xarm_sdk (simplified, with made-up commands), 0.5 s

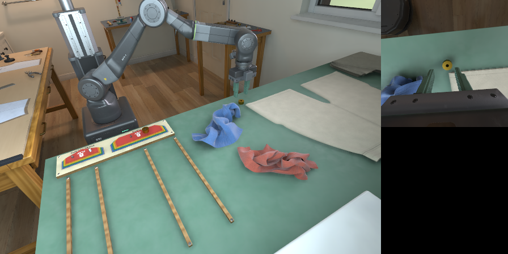R 402 585 840, 0 -1 -100, -1 100 -1, 44. Base. Camera 1059 56 1302, -73 30 -61, 43 90 -8
arm.set_servo_cartesian([401.5, 584.9, 839.5, -179.6, -0.2, -179.4])
arm.set_gripper_position(343)
base.move(0.0, 0.0, 0.0)

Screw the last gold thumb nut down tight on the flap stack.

arm.set_servo_cartesian([401.7, 590.6, 833.3, -179.9, 0.2, -179.1])
base.move(0.0, 0.2, 0.0)
